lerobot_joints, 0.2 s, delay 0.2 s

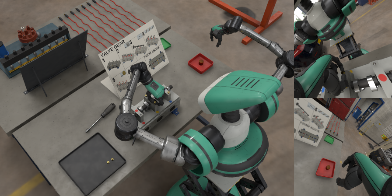R joints 111 87 -77 114 -103 86 -140, 472 -399 250, 0 0 -100, 97 -25 0, 23, tips 15 21 125, 15 73 125, 6 44 74, -10 40 66, -21 39 59. L joints 110 33 -96 87 135 -102 -105, 422 90 156, 0 0 -100, 95 30 0, 2, tips 18 -34 106, 20 -57 108, 7 -45 63, -10 -43 56, -22 -42 51. Torso joints 227. Base. Camera -263 698 1404, 47 -38 -80, -65 -76 -2
{"right_j1.pos": 111.4, "right_j2.pos": 86.8, "right_j3.pos": -77.0, "right_j4.pos": 114.1, "right_j5.pos": -103.0, "right_j6.pos": 85.6, "right_j7.pos": -139.8, "right_grip.pos": 24, "right_thumb_x.pos": 14.9, "right_thumb_y.pos": 20.6, "right_thumb_z.pos": 124.7, "right_index_x.pos": 15.0, "right_index_y.pos": 73.2, "right_index_z.pos": 125.1, "right_middle_x.pos": 5.8, "right_middle_y.pos": 43.5, "right_middle_z.pos": 74.3, "right_ring_x.pos": -9.6, "right_ring_y.pos": 40.2, "right_ring_z.pos": 65.6, "right_little_x.pos": -21.3, "right_little_y.pos": 38.9, "right_little_z.pos": 59.4, "left_j1.pos": 109.8, "left_j2.pos": 32.9, "left_j3.pos": -96.1, "left_j4.pos": 87.1, "left_j5.pos": 135.3, "left_j6.pos": -101.5, "left_j7.pos": -104.8, "left_grip.pos": 2, "left_thumb_x.pos": 18.5, "left_thumb_y.pos": -33.7, "left_thumb_z.pos": 106.4, "left_index_x.pos": 19.9, "left_index_y.pos": -56.6, "left_index_z.pos": 108.0, "left_middle_x.pos": 6.7, "left_middle_y.pos": -44.9, "left_middle_z.pos": 63.0, "left_ring_x.pos": -10.0, "left_ring_y.pos": -43.3, "left_ring_z.pos": 56.0, "left_little_x.pos": -21.8, "left_little_y.pos": -41.8, "left_little_z.pos": 50.9, "t1.pos": 226.7, "forward.pos": 0.0, "left.pos": 0.0, "turn_left.pos": 0.0}

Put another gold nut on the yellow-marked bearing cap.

{"right_j1.pos": 111.6, "right_j2.pos": 86.8, "right_j3.pos": -76.8, "right_j4.pos": 114.1, "right_j5.pos": -102.9, "right_j6.pos": 85.9, "right_j7.pos": -140.0, "right_grip.pos": 24, "right_thumb_x.pos": 15.0, "right_thumb_y.pos": 20.6, "right_thumb_z.pos": 124.7, "right_index_x.pos": 15.0, "right_index_y.pos": 73.4, "right_index_z.pos": 125.2, "right_middle_x.pos": 5.7, "right_middle_y.pos": 43.6, "right_middle_z.pos": 74.5, "right_ring_x.pos": -9.7, "right_ring_y.pos": 40.2, "right_ring_z.pos": 65.1, "right_little_x.pos": -20.7, "right_little_y.pos": 39.2, "right_little_z.pos": 59.6, "left_j1.pos": 114.1, "left_j2.pos": 47.1, "left_j3.pos": -99.6, "left_j4.pos": 100.4, "left_j5.pos": 135.5, "left_j6.pos": -76.8, "left_j7.pos": -71.7, "left_grip.pos": 9, "left_thumb_x.pos": 18.4, "left_thumb_y.pos": -29.3, "left_thumb_z.pos": 106.5, "left_index_x.pos": 19.8, "left_index_y.pos": -61.1, "left_index_z.pos": 108.0, "left_middle_x.pos": 6.7, "left_middle_y.pos": -44.4, "left_middle_z.pos": 63.4, "left_ring_x.pos": -10.2, "left_ring_y.pos": -42.8, "left_ring_z.pos": 55.5, "left_little_x.pos": -21.2, "left_little_y.pos": -41.0, "left_little_z.pos": 51.7, "t1.pos": 225.1, "forward.pos": -0.1, "left.pos": 0.1, "turn_left.pos": 0.0}
